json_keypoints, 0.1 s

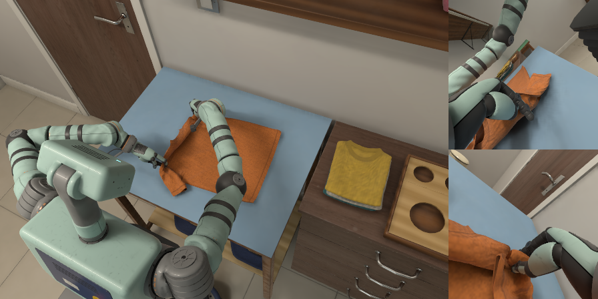R 673 112 36, 12 19 -97, 52 82 22, 0, tips 11 29 106, 18 41 105, 3 44 107. L 412 125 38, 5 -29 -96, -16 94 -29, 0, tips 10 -63 89, 16 -28 98, 3 -63 106. Base. Camera -14 -481 1125, 45 32 -83, 46 -88 -10
{"right": {"points": [658.1, 88.8, 153.0, 667.2, 103.1, 33.8, 677.8, 120.0, 38.4], "thumb": [11.3, 29.3, 105.5], "index": [18.4, 41.1, 105.2], "middle": [3.5, 43.6, 107.3]}, "left": {"points": [405.7, 159.8, 152.8, 410.4, 134.6, 35.1, 413.6, 115.8, 41.0], "thumb": [9.9, -63.2, 88.7], "index": [15.8, -27.7, 98.1], "middle": [3.0, -62.6, 106.3]}, "base": [0.0, 0.0, 0.000]}

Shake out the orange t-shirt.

{"right": {"points": [658.8, 99.0, 148.3, 667.6, 111.9, 28.9, 678.0, 128.4, 33.1], "thumb": [17.9, 69.7, 81.9], "index": [13.2, 15.5, 88.6], "middle": [4.6, 26.5, 96.9]}, "left": {"points": [405.8, 167.8, 147.5, 410.7, 143.9, 29.6, 414.0, 125.0, 35.2], "thumb": [18.0, -70.5, 82.2], "index": [14.4, -22.0, 94.2], "middle": [3.5, -56.8, 105.1]}, "base": [0.0, -0.2, 0.000]}
